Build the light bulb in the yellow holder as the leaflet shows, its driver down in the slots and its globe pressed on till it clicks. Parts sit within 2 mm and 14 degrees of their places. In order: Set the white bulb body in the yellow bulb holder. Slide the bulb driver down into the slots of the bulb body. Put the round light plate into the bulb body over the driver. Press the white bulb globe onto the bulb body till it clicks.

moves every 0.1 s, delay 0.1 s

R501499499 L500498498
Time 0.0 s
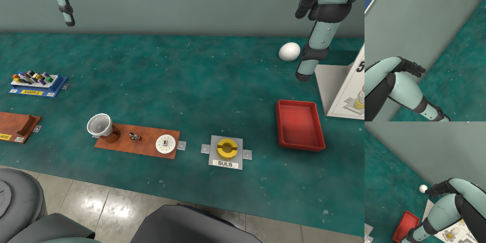C561 R529529283500600500535500594080t513490603i518589604m503590605e593489238 L454534327500600500465500406080t513510603i518411604m503410605e383521278

B497497505
R500498498 B490491518
B481482535
L501496494 B473473550
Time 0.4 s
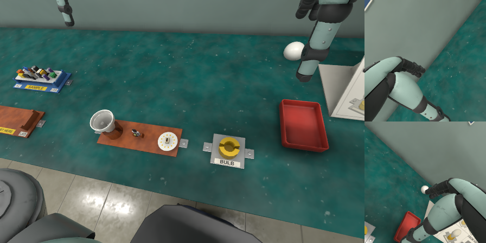C561 R529529283500600499535501594080t513490603i518589604m503590605e593489236 L454535326500600499465499406080t513510603i518411604m503410605e384521279

R502497493 B467468559
B465465564
B466465564
B469469558
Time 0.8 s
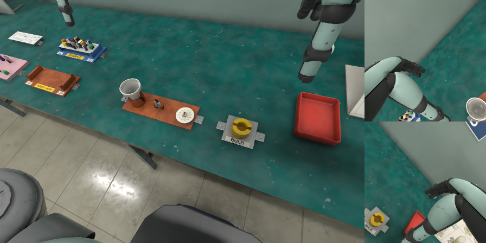C561 R530529283500600500535500594080t513490603i518589604m503590605e593489238 L454534326500600500465500406080t513510603i518411604m503410605e385521284

B474475547
B482483533
B492492516
hold
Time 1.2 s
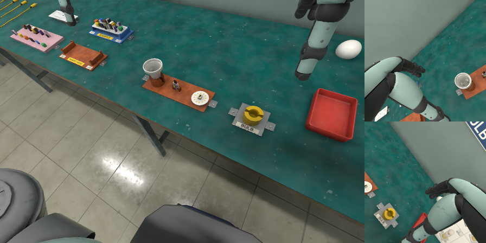C560 R529529284500600500535500594080t513490603i518589604m503590605e592490240 L454534327500600500465500406080t513510603i518411604m503410605e383522281

hold
hold
hold
hold
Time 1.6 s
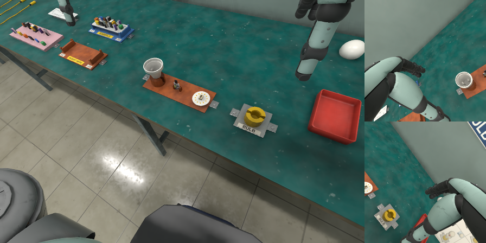C561 R529529283500600499535501594080t513490603i518589604m503590605e593489237 L454535327500600499465499406080t513510603i518411604m503410605e383521277

hold
hold
hold
hold
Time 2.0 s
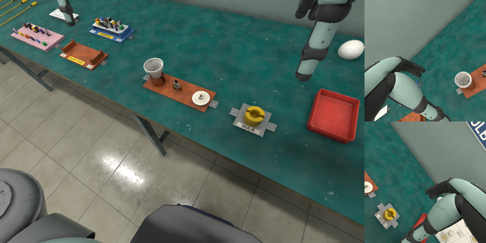C561 R529529283500600500535500594080t513490603i518589604m503590605e592489238 L454534327500600500465500406080t513510603i518411604m503410605e383521278

R505500501500501500500t500501501i500499501m500498500 L502500499t500499500i500501500m500502500
R511503505501502500500t500505501i500495501m500495500 L503502499t500495501i500505501m500505500
R520508513502503500500t500504501 L504504501500501500500t500496501
R529512520502505501500t500506501i500496500m500495500 L506506503500502500500t500493501i500506501m500505500
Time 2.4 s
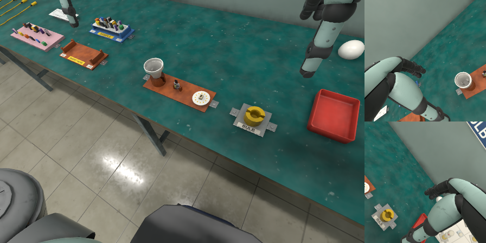C561 R533531286500600500537499593080t513492604i518585606m503587605e594490238 L455536327500600500465500406080t513508604i518414605m504413605e383522279

R535514525502507501500i500500499m500496500 L507509504t500496500i500503500m500501500
R539516528502507500500t500503500i500502499 L508510504500501500500t500487502i500508502m500504501
R540516528503507500500i500503498 L509511505500502500500t500499500i500501500m500502500
R540516528503508500500i500503498 L510513505501502500500t500488501i500508501m500505500
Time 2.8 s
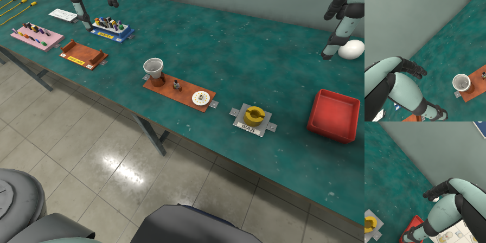C561 R548538298499600503545498589071t513497605i517579607m503582605e601497237 L457540329500600499463499407068t513499605i518420606m504417606e384524281

R541516529503508500500i500503498 L511514506501502500500t501476499i500515500m500509500
R541516529503507501500t500506501i500504499m500498500 L511514507500502500500t500499500i500499500m500501500
R541517529503507501500t499500500i500506498m500499500 L511514507500503500500t500510499i500493499m500498500
R540517529503508500500t500499500i500503498 L511515506
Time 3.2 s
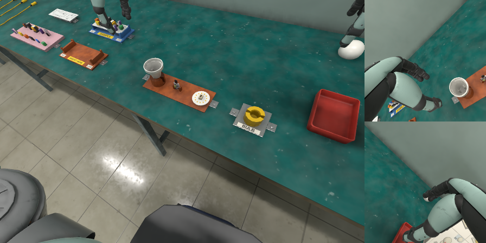C561 R566545311498600506555496583069t513499605i517580607m503581605e607504236 L462547333500600500459500409050t513487606i518427607m504423606e387529287

R540516529504508500500i500502499m500501500 L510515506500502500500
R540516529504508500500i500502499 L509515506500502500500
R540517529503508500500 L508516505501502500500
R540517529503507500500 L508517504501503500500
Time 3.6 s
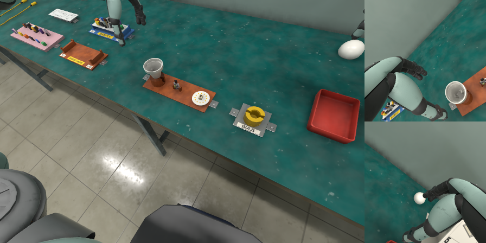C561 R583554324499599510565493576071t513497605i517579607m503582605e610511238 L466555336500600499457500410069t513501605i518419606m504419605e389534291

R540516529504507500500t500503501i501506499m500499500 L507517504500503500500
R540516530504508500500t500513501i500499500m500495500 L506518503500502500500
R539516530503508501500t501523500i500492501m500492500 L505518502500502500500
R539516529503508501500t501529499i500486502m500490500 L504518502500503499500
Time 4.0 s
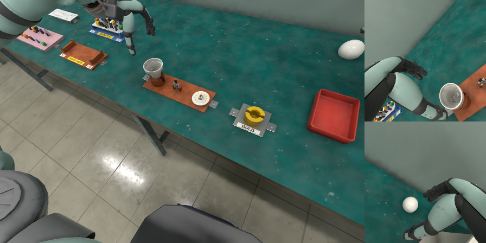C561 R601562338500599514573491568063t513503606i517579607m504579605e610519243 L469563338500600500453500412070t513502605i518419606m504419605e391540293

R539518528504508500500t500490499i500506498m500504500 L503517501e503517503
R536522527504508500500i501511497 L502515500501502500500
R530531523504508500500i500512497 L501513500
R522537516504508500500i500507498 L501511499500501500500
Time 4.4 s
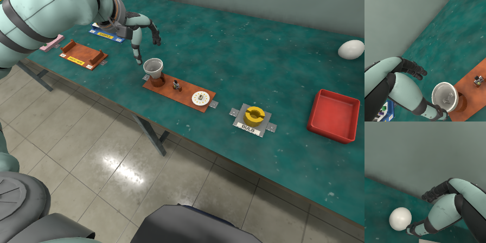C561 R618571351500599517581490558062t513503606i517576608m503580605e605528252 L471571339500600500450500413070t513502605i518419606m504419605e391546293

R513535509503507500500i500505498 L500508499500501500500
R505527503503505500500i500505498 L500506499500501500500
R500514500i500504498
Ri500504498 L500499498
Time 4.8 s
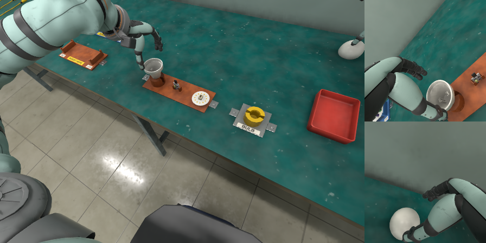C561 R623586354501598521586488550070t513497605i517578607m503582605e600538258 L471575339500600500449500414070t513502605i518419606m504419605e391548293

R499499498i501504498
Ri501504498
Ri501504498
Ri500504498
R500498497i500503498 L500497498
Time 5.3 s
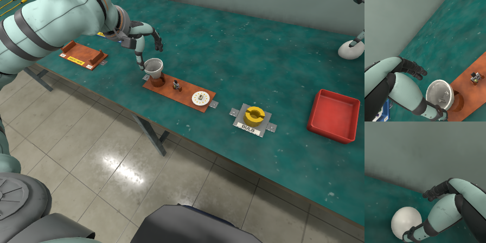C561 R623586355501598521586488550070t513497605i518579607m503582605e600539258 L471575339500600500449500414070t513502605i518419606m504419605e391548293

R499497496i500503498
Ri500503498 L500497498
R500497498i500504498
Ri500504498
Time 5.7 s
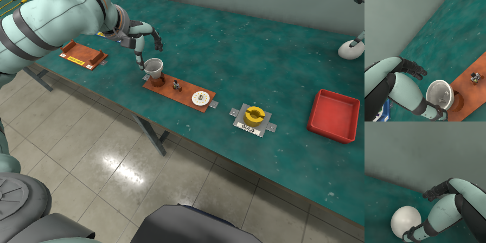C561 R623586354501598521586488550070t513497605i518578607m503582605e601538257 L471575339500600500449500414070t513502605i518419606m504419605e390548293

Ri500504498
R499501498i500504498 L500500500
R499508499i500504498 L499505501
R498515500i500503498 L499510501
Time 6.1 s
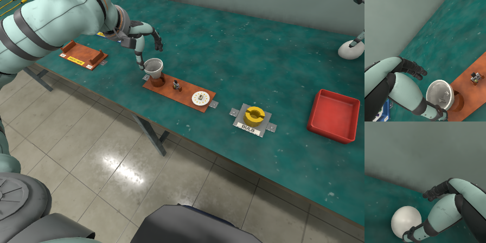C561 R623587354501598521586488550070t513497605i517579607m503582605e601539257 L471576339500600500449500414070t513502605i518419606m504419605e391548293

R498517500500501499500i500503498 L499512500
R499516499t500504500i500504498m500496500 L499512500t500497500i500503500m500504500
R500514498500500500500m500495500 L500511499t500496500i500504500m500505500
R500511498m500495500 L500508498
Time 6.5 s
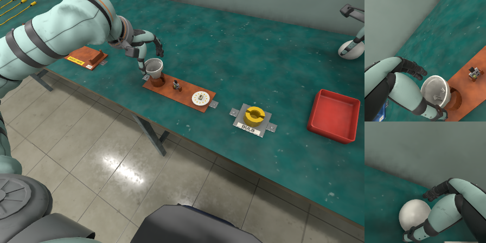C561 R622595355502598521586487549068t513499605i517579607m503580605e599543259 L470581340500600500449500414067t513500605i518421606m504421605e390551292

Rt500504500m500495500 L500503498t500496500i500504500m500505500
Rt500504500m500495500 Lt500497500i500504500m500505500
Ri501505498m500495500 Lt500497500i500504500m500505500
Rt500504500i501508498m500495500 Lt500497500i500504500m500505500
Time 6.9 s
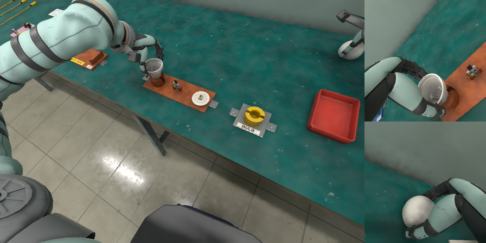C561 R622597355502598521586488550060t513504605i517579607m504574605e598545259 L470583340500600500449500414057t513496605i518426606m504427605e390552292

Rm500495500 Lt499497500i500504500m500501500
R500499498t499500500i500505499m500499500 Lt499501500i500504500
Rt500507500i500498501m500498500 Lt500498500i500501500m500501500
Rt500514499i499492502m500496499 Lt501491500i500504500m500504499
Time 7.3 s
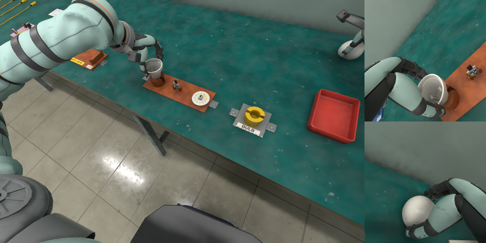C561 R622597355502598521586488550062t513504605i518586605m504571605e598545259 L470583340500600500449500414056t513496605i518428606m504428606e390552292

Rt501517499i500490502m500495499 Lt501484499i500508500m500506499
R500494498t500514499m500494499 L500496499t501483499i500510500m500506499
R499484498t500513499i500495501m500489499 L500489499t501483499i500511499m500507499
R495474500i500497500m500488499 L501481499m500508499
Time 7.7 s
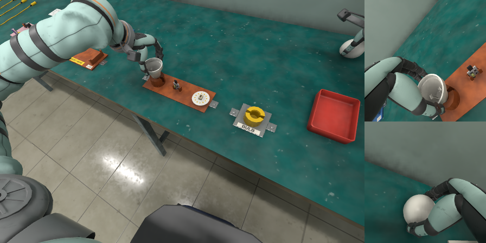C561 R622596355502598521586488550052t514510605i518576608m503573605e598544259 L470582340500600500449500414052t513494605i518429606m503429605e390552292

R486466505 L502473497
R476466507500498500500t499514498m501489498 L507470494i499510499
R465474501499494499500e496489502 L518475488500501500500
R461484489498488499500 L528483483
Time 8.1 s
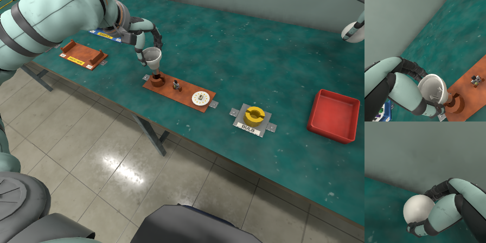C561 R615583358502598521585487552050t514510605i517574608m503572606e596537261 L473572338500600500449500414052t513494605i518430605m503429605e392547294

R468491472498483499500t499514498i500497499m501488498 L533492480
R474493457497480499500 L535496478
R476494451497479499500 L535498477
R477494451496479499500 L535499478e535505520
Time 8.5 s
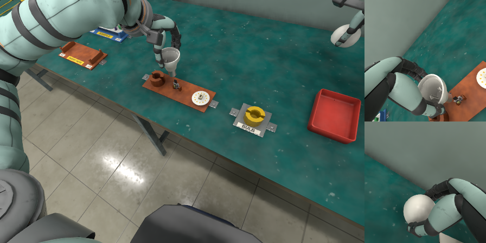C561 R600579344500598518568487572050t514510605i518574607m504572605e607531250 L487569329500600500448500414052t513494605i518430605m503429605e401545302

R477494452496479499500 L535500479e537505519
R477495453496478499500 L534500479
R477495453496478498500 L534499479
R477494453496479498500 L534499478
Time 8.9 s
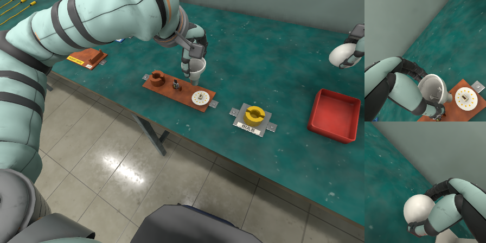C561 R590577324498599513541489591050t514510605i518574606m504572605e618526234 L502569320500600500448500414052t513494605i518430605m503429605e417545310

R476494453496479499500 L534499478
R476495452496478499500 L534499479
R476495452496478499500 L534499479e541498505
R476494453496479499500 L534499478e540498503
